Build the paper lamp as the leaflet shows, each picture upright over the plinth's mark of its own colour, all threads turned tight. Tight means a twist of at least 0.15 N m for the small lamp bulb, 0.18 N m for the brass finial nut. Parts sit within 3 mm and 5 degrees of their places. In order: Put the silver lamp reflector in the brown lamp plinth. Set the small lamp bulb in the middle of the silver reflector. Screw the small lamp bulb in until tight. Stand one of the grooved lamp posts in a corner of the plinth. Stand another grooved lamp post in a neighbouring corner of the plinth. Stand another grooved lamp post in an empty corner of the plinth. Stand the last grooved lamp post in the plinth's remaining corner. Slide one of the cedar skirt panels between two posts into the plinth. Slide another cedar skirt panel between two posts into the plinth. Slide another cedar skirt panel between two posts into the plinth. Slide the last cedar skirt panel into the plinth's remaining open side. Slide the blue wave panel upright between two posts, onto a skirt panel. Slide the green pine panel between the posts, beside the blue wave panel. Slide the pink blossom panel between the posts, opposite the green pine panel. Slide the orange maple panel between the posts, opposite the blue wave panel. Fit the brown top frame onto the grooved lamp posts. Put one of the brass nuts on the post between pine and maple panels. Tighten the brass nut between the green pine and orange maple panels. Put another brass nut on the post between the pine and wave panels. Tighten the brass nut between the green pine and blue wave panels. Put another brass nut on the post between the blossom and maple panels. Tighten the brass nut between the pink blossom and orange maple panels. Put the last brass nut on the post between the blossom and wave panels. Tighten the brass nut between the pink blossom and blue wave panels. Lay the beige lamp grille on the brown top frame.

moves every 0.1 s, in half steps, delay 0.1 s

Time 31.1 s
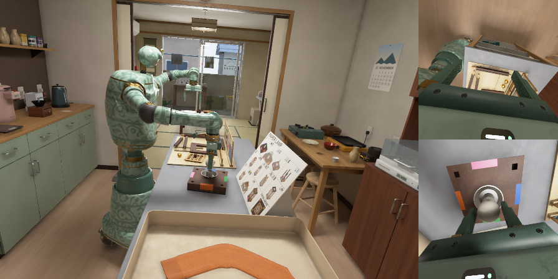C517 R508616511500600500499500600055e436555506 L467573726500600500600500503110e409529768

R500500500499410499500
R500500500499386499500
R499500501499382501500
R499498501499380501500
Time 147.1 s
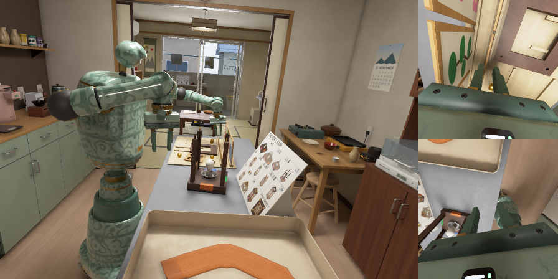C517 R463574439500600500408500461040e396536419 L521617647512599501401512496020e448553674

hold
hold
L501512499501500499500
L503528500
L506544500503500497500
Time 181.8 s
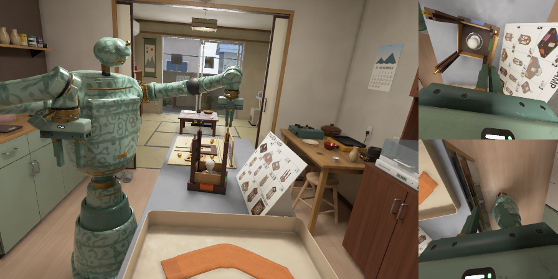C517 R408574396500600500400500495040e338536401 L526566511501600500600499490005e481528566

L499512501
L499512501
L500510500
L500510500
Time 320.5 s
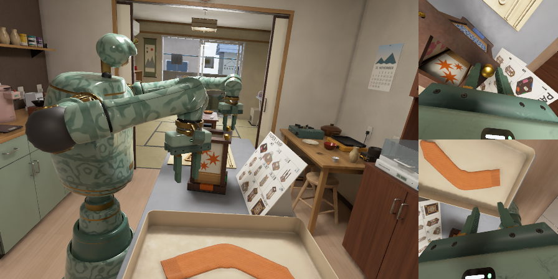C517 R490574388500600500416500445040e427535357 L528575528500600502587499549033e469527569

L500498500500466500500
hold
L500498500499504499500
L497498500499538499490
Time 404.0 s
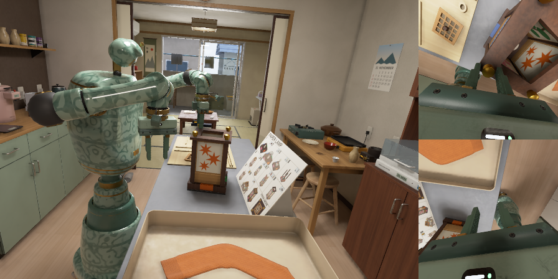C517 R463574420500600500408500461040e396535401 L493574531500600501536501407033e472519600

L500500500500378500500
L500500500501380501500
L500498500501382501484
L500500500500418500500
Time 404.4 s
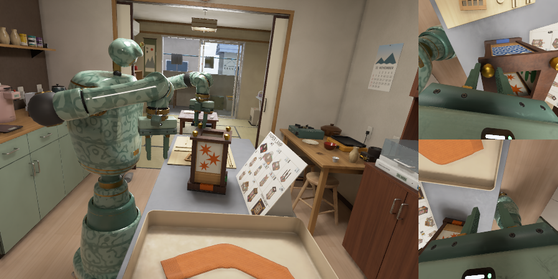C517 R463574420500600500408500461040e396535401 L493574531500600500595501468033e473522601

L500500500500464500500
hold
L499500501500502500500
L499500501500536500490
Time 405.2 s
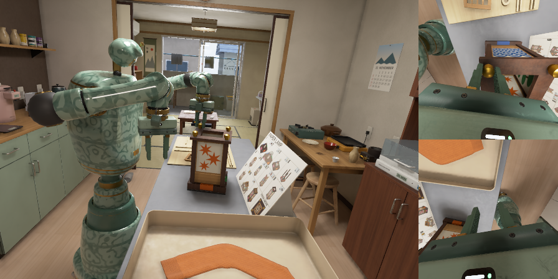C517 R463574420500600500408500461040e396535401 L493575531499600501591501459024e472521600

L499500501499612499500
L499500501499612499500
L499500501499610499500
L499500501499612499500
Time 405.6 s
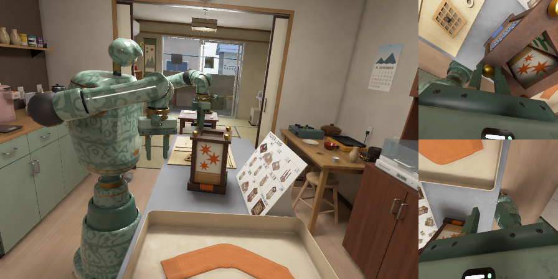C517 R463574420500600500408500461040e396535401 L493575531499600501533502406024e472519600

L500500500499612499500
L500500500497612500500
L501500501497610500500
L501500501497610500500
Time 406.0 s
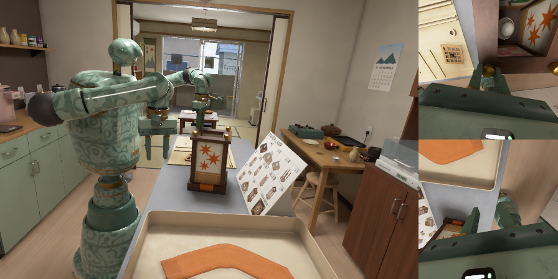C517 R463574421500600500408500461040e396535401 L493575532500600502455502411024e471516600

L500500500500612500500
L500500500500612500500
L500500500499612499500
L500500500497612500500
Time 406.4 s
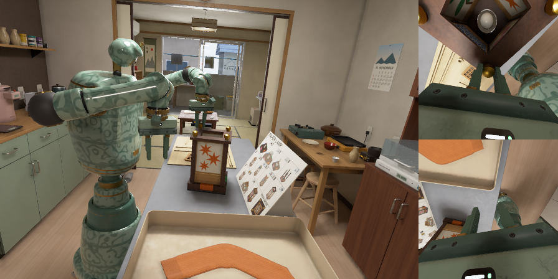C517 R463574421500600500408500461040e396535401 L493575532501600502404501471024e470515600

L500500500499614501500
L500500500500612500500
L500500500499610499500
L501500499499612499500
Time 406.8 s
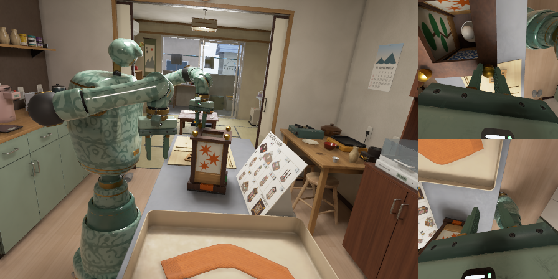C517 R463574420500600500408500461040e396535401 L493575532501600501413501549024e470514600

L501500499499612499500
L500500497499610499500
L500500497499612499500
L500500497497614500500
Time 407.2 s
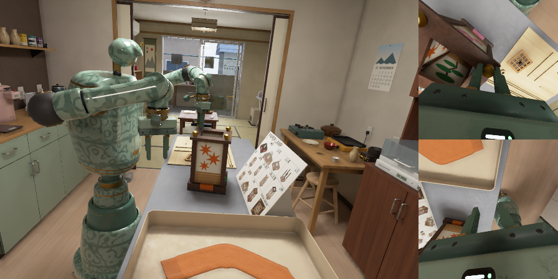C517 R463574420500600500408500461040e396535401 L493575532501600501474500597024e469513600

L499500499497608500500
L499500499497574500500
L499500499497532500500
hold
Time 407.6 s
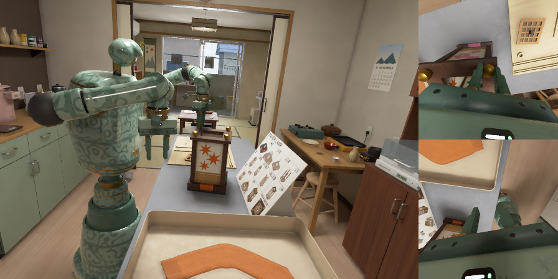C517 R463574421500600500408500461040e396535401 L493575531500600500544499590024e469512599

hold
L500500500499500501510
L500500500499500501509
hold
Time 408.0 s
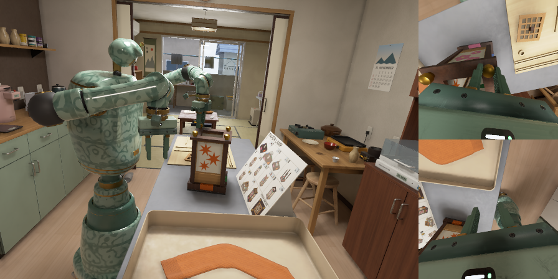C517 R463574421500600500408500461040e396535401 L493575531500600500547500588029e469512599

hold
L499500501499496499500
L499500501500460500500
L500498500501414499500
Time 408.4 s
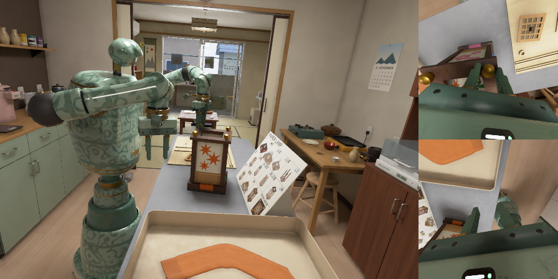C517 R463574420500600500408500461040e396535401 L493575531500600500543500590033e469513600

L500498500501388499500
L499498501500382500500
L497500503500380500500
L499500501500380500500
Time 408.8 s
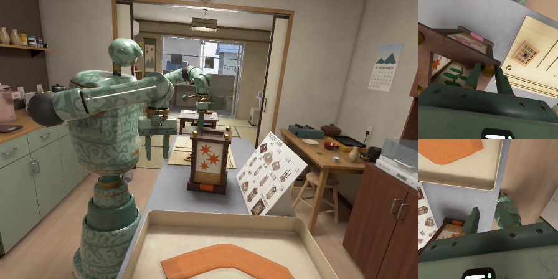C517 R463574420500600500408500461040e396535401 L494575531501600500476500597033e469513600

L499500501500380500500
L499498501500378500500
L499500501500378500500
L499500501500378500500
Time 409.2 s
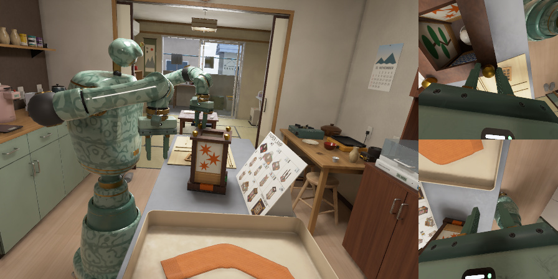C517 R463574420500600500408500461040e396535401 L493575532501600501411501545033e470514600

L499500501500382500500
L497498500500380500500
L497498500500378500500
L497498500500380500500
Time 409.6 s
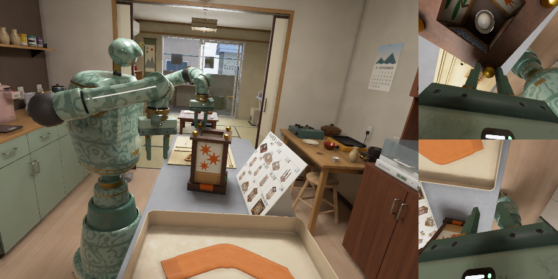C517 R463574420500600500408500461040e396535401 L493575532501600501408501460033e470515600

L499500501500380500500
L499500501501378501500e507518499
L499500499501378501500
L499500499500378500500
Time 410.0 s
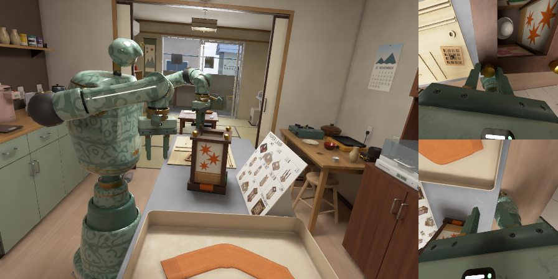C517 R463574420500600500408500461040e396535401 L493575532500600501472501404033e471517600

L499498499501380499500
L499498501500380500500
L500498500500380500500
L500500500501380501500
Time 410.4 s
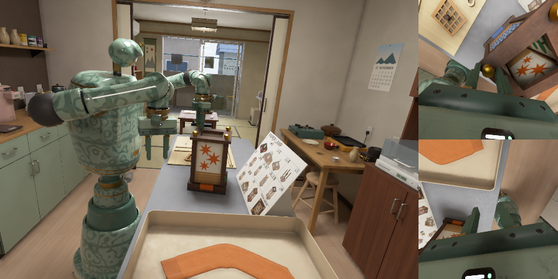C517 R463574420500600500408500461040e396535401 L493575531500600501556500417033e472520601

L499500499501380501500
L500500500500384500484
L500500500500418500500
L500500500500464500500
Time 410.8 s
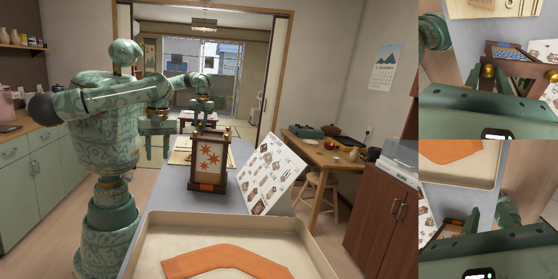C517 R463574420500600500408500461040e396536401 L493575531500600500599500488031e473523601

hold
L500500500500504500500
L499500501500540500500
L499500501500586500490
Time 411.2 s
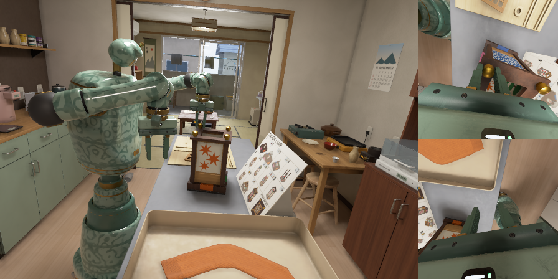C517 R463574420500600500408500461040e396535401 L493575531500600500600500503024e473523601

L499500501500614500500
L499500501500620500500
L499500501499620499500
L499500501499620499500
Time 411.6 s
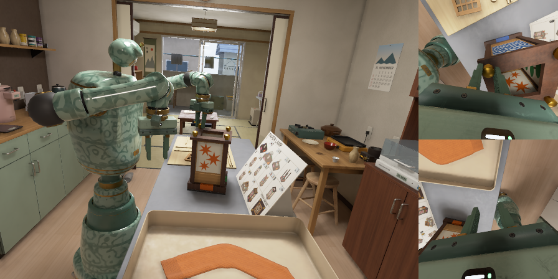C517 R463574420500600500408500461040e396535401 L493575531499600501577501436024e472521600

L499500501499620499500
L499500501499620499500
L500500503499620499500
L500500503497620500500
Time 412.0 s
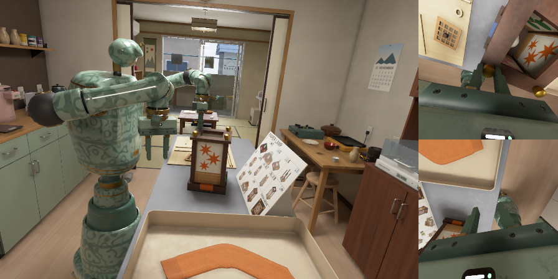C517 R463574420500600500408500461040e396536401 L493575531500600502501502400024e471518600

L500500503497622500500
L500500503497622500500
L500500500499622499500
L500500500500620500500
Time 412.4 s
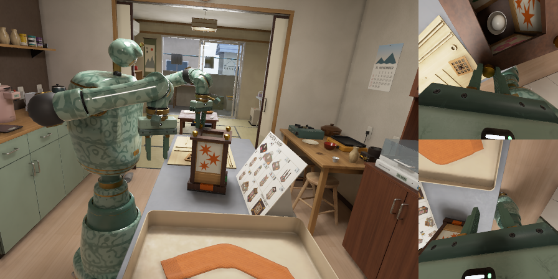C517 R463574420500600500408500461040e396536401 L493575532501600501424501435024e471516600

L500500500500622500500
L501500501500620500500
L500500500500620500500
L500500500497620500500
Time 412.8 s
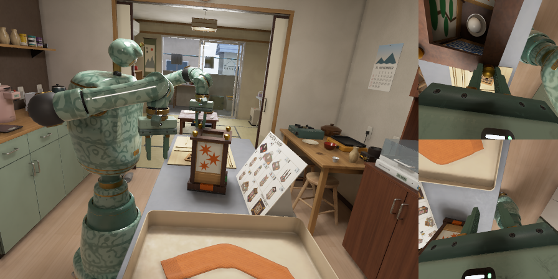C517 R463574420500600500408500461040e396536401 L493575532501600501401501517024e470514600

L500500500497620500500
L500500500499622499500
L500500500499622499500
L500500500499620499500
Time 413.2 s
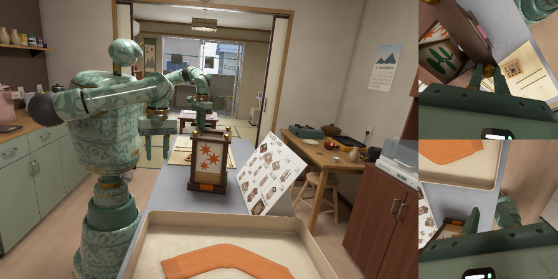C517 R463574420500600500408500461040e396536401 L493575532500600500449500586024e470514600

L499500499499620499500
L499500499499618499500
L499500499497582500500
L500500500499538501500
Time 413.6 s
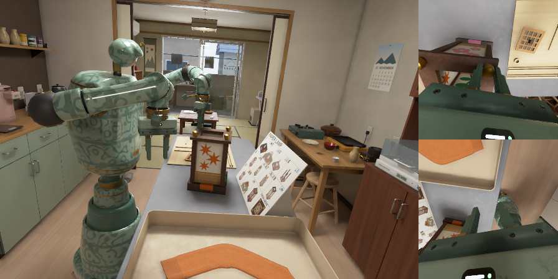C517 R463574420500600500408500461040e396536401 L493575531501600501531499595024e469513599

hold
hold
hold
hold
L500500500499500499510
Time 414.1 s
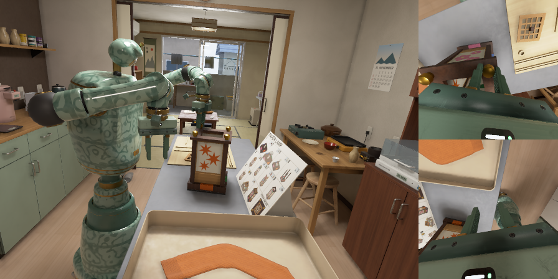C517 R463574420500600500408500461040e396536401 L493575531500600500547500588024e469513599

L500500500499500499509
hold
hold
L497498500500482500500
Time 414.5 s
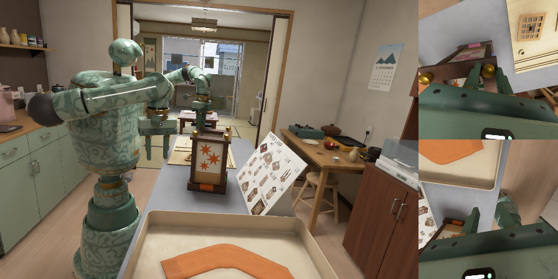C517 R463574420500600500408500461040e396536401 L494575531501600500547500588033e469513600

L499498501501438501500
L499498501501398501500
L499500501500382500500
L497498503500380500500
